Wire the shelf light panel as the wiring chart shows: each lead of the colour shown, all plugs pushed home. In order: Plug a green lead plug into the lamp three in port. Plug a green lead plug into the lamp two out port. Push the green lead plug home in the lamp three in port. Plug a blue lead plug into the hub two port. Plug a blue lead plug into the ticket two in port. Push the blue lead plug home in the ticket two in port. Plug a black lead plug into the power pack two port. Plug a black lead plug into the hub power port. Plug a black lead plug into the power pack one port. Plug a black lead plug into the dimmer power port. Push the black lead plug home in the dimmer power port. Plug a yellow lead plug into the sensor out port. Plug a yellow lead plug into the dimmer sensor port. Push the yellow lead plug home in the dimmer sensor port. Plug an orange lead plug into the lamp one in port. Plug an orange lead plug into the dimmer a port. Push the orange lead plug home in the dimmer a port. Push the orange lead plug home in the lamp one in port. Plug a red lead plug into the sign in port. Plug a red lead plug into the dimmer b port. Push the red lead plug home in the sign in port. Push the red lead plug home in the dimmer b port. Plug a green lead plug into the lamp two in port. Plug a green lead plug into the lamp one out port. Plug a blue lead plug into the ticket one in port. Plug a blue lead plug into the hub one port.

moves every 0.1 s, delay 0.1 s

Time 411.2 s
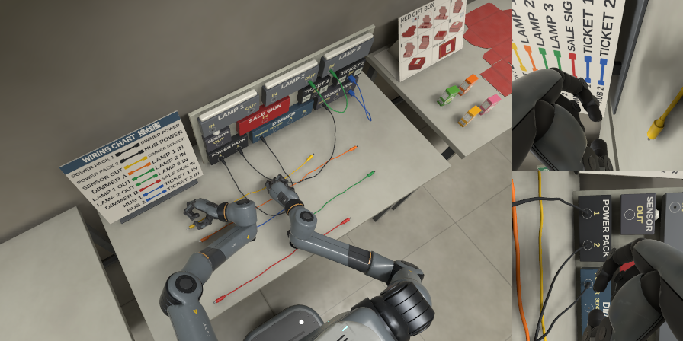C565 R523800377523561576413478545010t518528608i526565609m506544575r487540567e611783291 L441803343433561458566522428010t517472608i526435609m506456574r487460567e452736273

R500500499 L499500500
L499502501
L497513501500498500500
L494524500500497500500
L495529500500497500500
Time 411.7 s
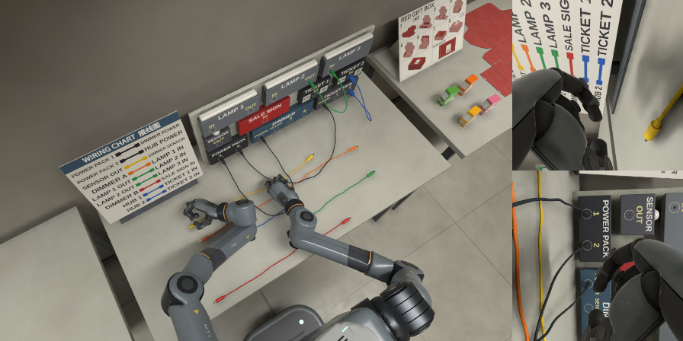C565 R523800377523561576413478544010t518528608i526565609m506544575r487540567e611783291 L439805343434561457567522429010t517472608i526435609m506456574r487460567e453738273

L496528500500498500500
L498522500
L500515500
L500507500
L500502500
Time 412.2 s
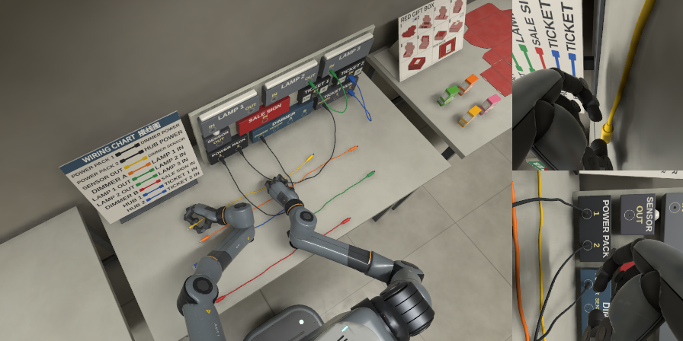C565 R523800377523561576413478544010t518528608i526565609m506544575r487540567e611783291 L438818343435561454569522431010t517472608i526435609m506456574r487460567e461748273

hold
hold
L499502499
L498503499500499500500
L499504499
L500505499
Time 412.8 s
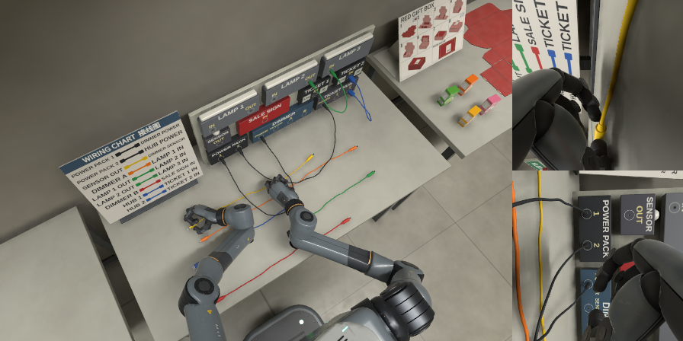C565 R523800377523561576413478544010t518528608i526565609m506544575r487540567e611783291 L437820342435561454569522432010t517472608i526435609m506456574r487460567e461749273

hold
hold
Lt501496501i500505500
hold
hold
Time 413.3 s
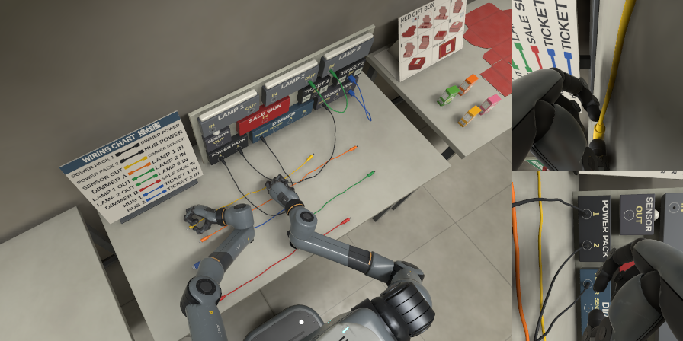C565 R523800377523561576413478544010t518528608i526565609m506544575r487540567e611783291 L437820342435561454570523432008t516470608i526435609m506456574r487460567e462749273

Li500506500
hold
Lt500501500i499506500
Lt500504500i499506500
hold
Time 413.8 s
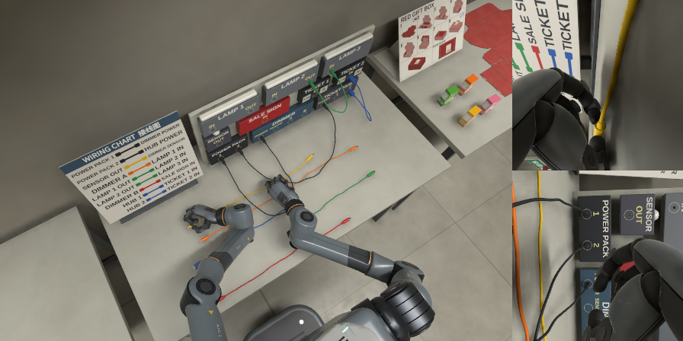C565 R523800377523561576413478544010t518528608i526565609m506544575r487540567e611783291 L437820343435561454570523432004t517468608i525440609m506456574r487460567e462749273

Li499506499
Li499506499
hold
Li499505500
Li499505500
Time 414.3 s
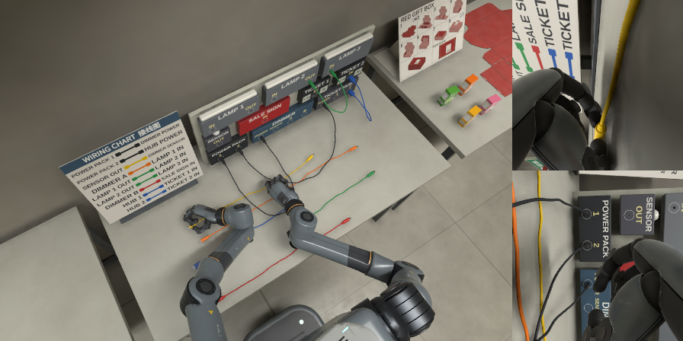C565 R523800377523561576413478544010t518528608i526565609m506544575r487540567e611783291 L437820343435561454570523432004t517471608i525445609m506456574r487460567e462749273

Lt501497499i500502499
Lt501494498i500504498m500500498r500500498
Lt501492497i500506496m500500497r500500497
hold
Lm500500497r500500497
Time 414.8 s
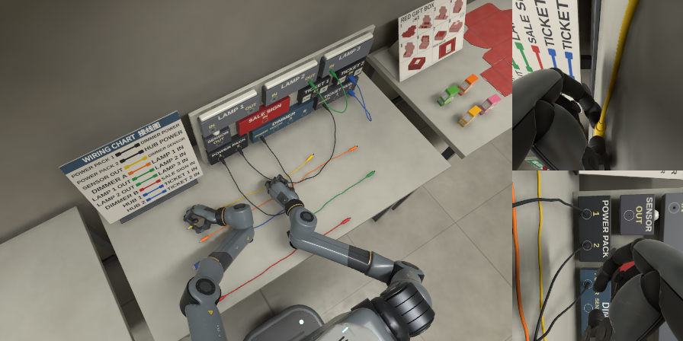C565 R523800377523561576413478544010t518528608i526565609m506544575r487540567e611783291 L437820342435561454570523432001t517468607i525445608m506456572r487460565e462749273

Lt501495499m500500497r500500497
Lm500500497
Lm500500497r500500497
L498501495499499500500t501491497i499511495m500500497
L491493487499497500500t502486494i499515491m500500497r500500497e483490498
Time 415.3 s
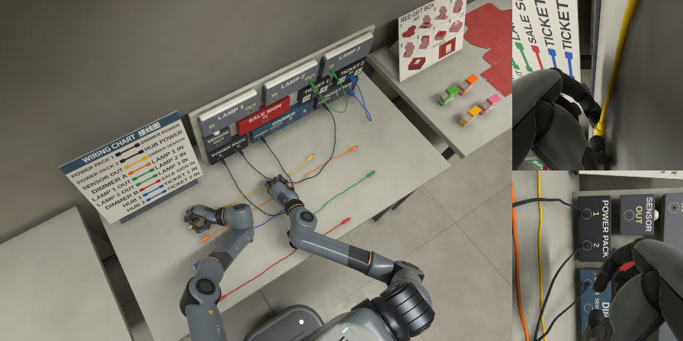C565 R523800377523561576413478544010t518528608i526565609m506544575r487540567e611783291 L437820342436561454570523432001t517468607i525445609m506456568r487460560e462749273

L483485481500494500500m500500497r500499498e473483495
L480480479500493500500t503484493i499516489r500499498
L479480477499494500500m500499498
L478484475499495500500r500499499
R499500500500501500500 L477491474500496500500
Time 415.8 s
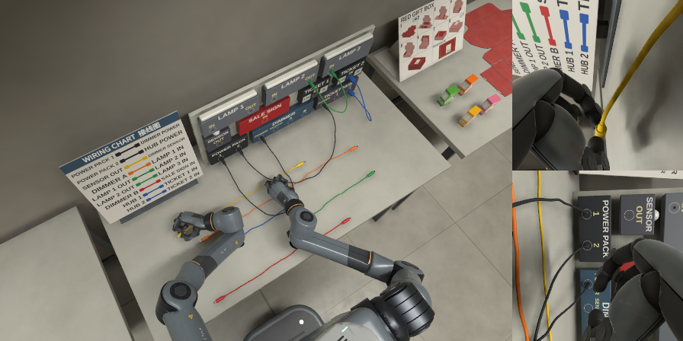C565 R523800377523561576413478544010t518528608i526565609m506544575r487540567e612783291 L428811331440561448576522439000t516468608i524446610m506455564r487459558e448742269

R496500498 L476496473
R491501496500503500500 L475499472t504488495i499512492r500499499e475490481
R487501495500505500500 L475500472t503493497i499509494m500500499e477489480
R483501494500506500500 L475500473e479490480
R479501493500507500500 L475500473499500500500
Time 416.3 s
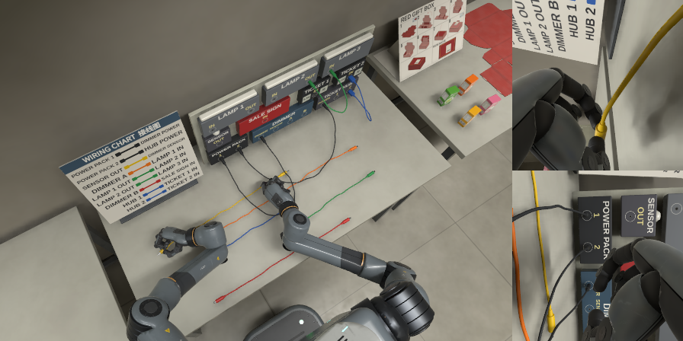C565 R518801375528561574416478549010t518528608i526565609m506544575r487540567e607785291 L414810316442561447578523441001t516468608i524446610m506455563r486457556e433736258

R475501491500509500500 L476500473
R472501490500510500500 L476500472
R470501489500510500500 L475499472500500500500
R469501488500511500500e458501503 L475499473
R468502487500511500500e459496508 L476500473
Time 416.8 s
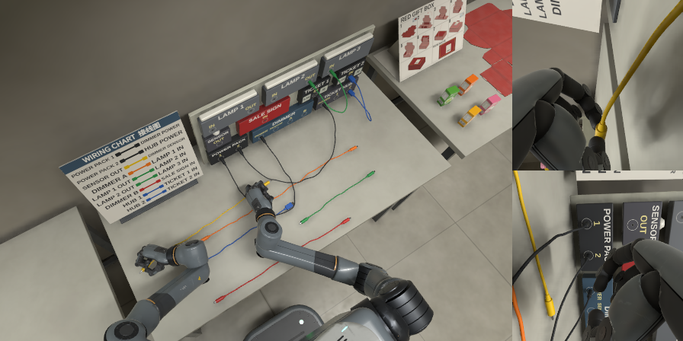C565 R504801370540561568426478564010t518528608i526565609m506544575r487540567e587789291 L401809301441561447577522441001t516468608i524447610m506455563r486457556e423731245

R468502488500511500500e461491514 L476500473
R469501488499510500500e462487518 L475499472
R470501488499510500500e463484518 L475499472
R472502489500510500500e463484511 L476500473500501500500
R474502491500509500500e463487501 L476500473
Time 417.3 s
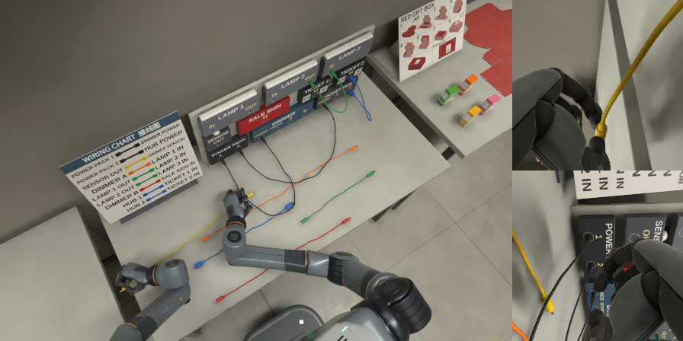C565 R487802363554561558441478578010t518528608i526565609m506544575r487540567e565784298 L387809285441561447577522440001t516468608i524447610m506455563r486457556e417726231

R477501492499507500500e467489496 L476499473
R481500492499506500500e473488497 L476499472
R486500494500505500500e480488501 L486496483
R491501496500503500500e487491502 L504492501
R496501499e494495502 L513492510
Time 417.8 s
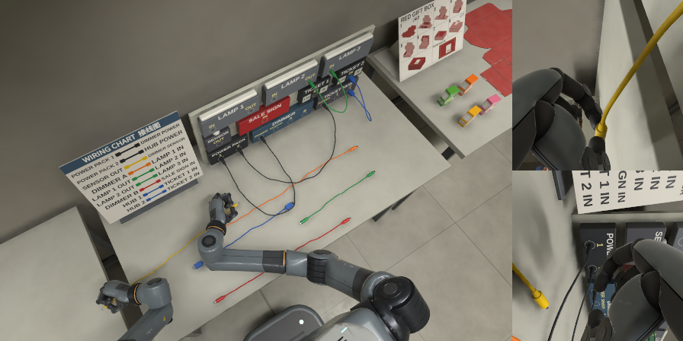C565 R477803358561560551451478584010t518528608i526565609m506544575r487540567e548777298 L377808273441561447577523440001t516468608i524447610m506455563r486457556e414721219

L508495507
R500500500500500501500 L502499502
hold
hold
hold
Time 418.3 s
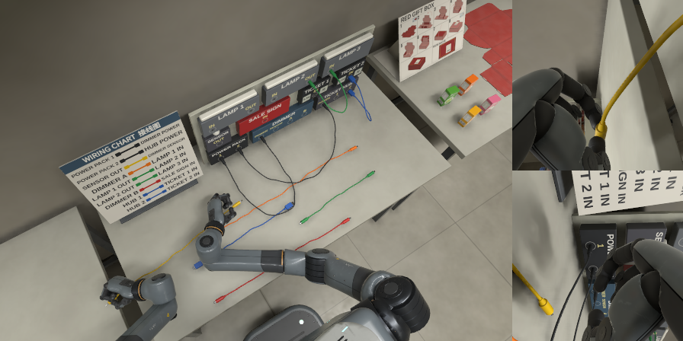C565 R476803358561561551452478585010t518528608i526565609m506544575r487540567e547775299 L380806276441561447577523440001t516468608i524447610m506455563r486457556e414721221

R501500501
R501500501 L501499501
hold
hold
hold
R506511509500499500500
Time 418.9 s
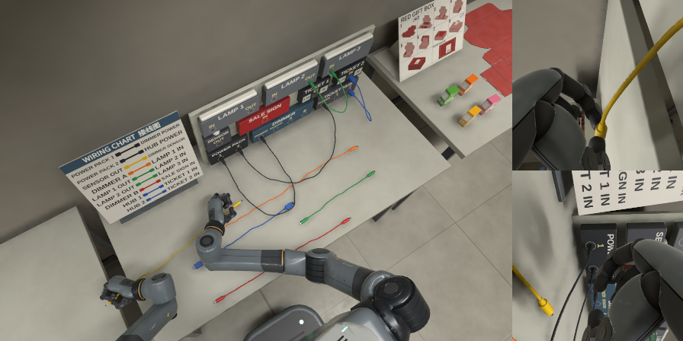C565 R476803359561561551452478585010t518528608i526565609m506544575r487540567e547775299 L380806276441561447577523440001t516468608i524447610m506455563r486457556e414721221

R512524516500497500500
R513531517500496500500
R511531514500497500500
R507524507 L500500500
R502517502
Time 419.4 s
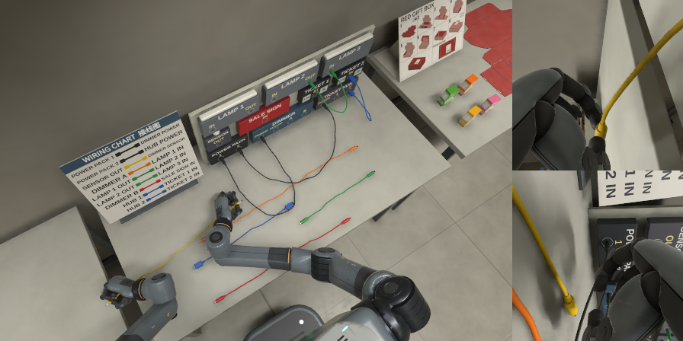C565 R481815365559561553448478583010t518528608i526565609m506544575r487540567e552778300 L380806276441561447577523440001t516468608i524447610m506455563r486457556e414721221

R500508500
R500502500
hold
hold
R500501500
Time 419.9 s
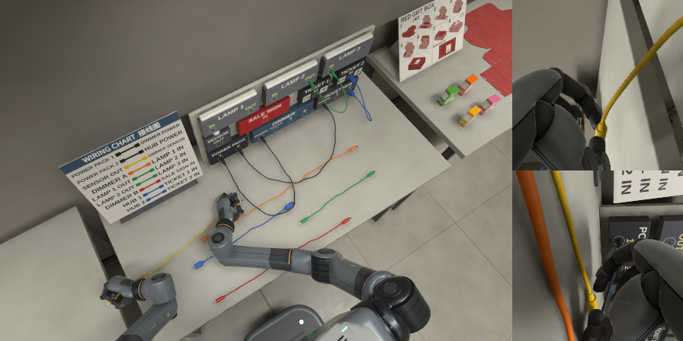C565 R482820366559561553448478582010t518528608i526565609m506544575r487540567e552778299 L380806276441561447577523440001t516468608i524447610m506455563r486457556e414721221

R500503500
R500504500
R500503500
Rt500499500
R501502500
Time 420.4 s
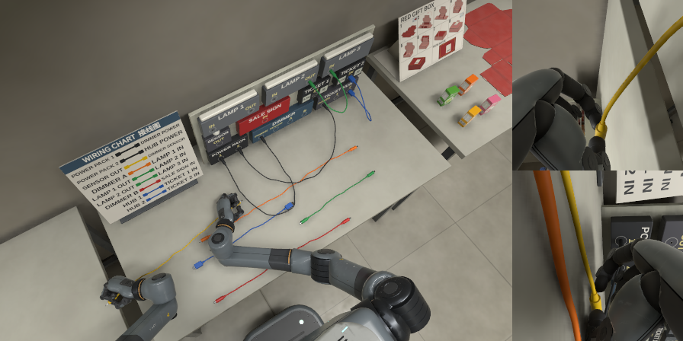C565 R482821366559561554448478582009t517528607i526565609m506544575r487540567e552778299 L380806276441561447577523440001t516468608i524447610m506455563r486457556e414721221

Rt501502500i500498500
Rt501504500i500495500
hold
Ri500495500
Ri500495500
hold
